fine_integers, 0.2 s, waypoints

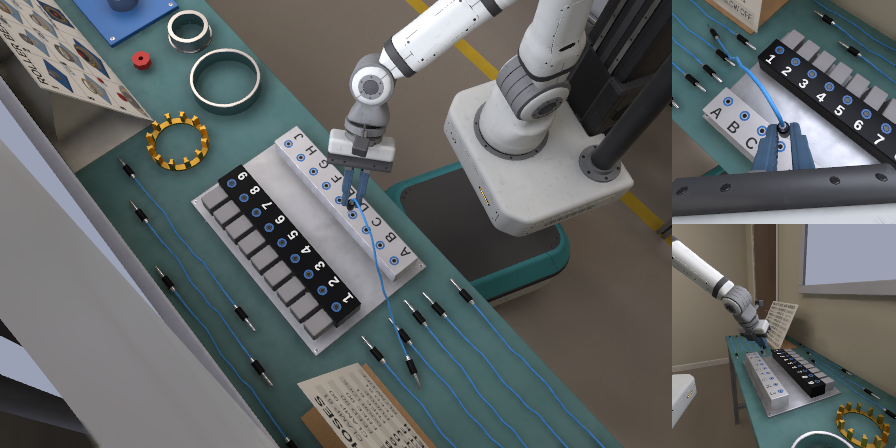R 491 108 138, 33 48 -81, 88 -47 8, 13. Base. Camera 719 547 1195, -16 -35 -92, -93 37 2
49069,10826,13843,-23612,-14558,-8140,1264,0,0,0

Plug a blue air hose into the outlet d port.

47533,9140,12274,-23139,-13502,-8512,4,1,-1,1
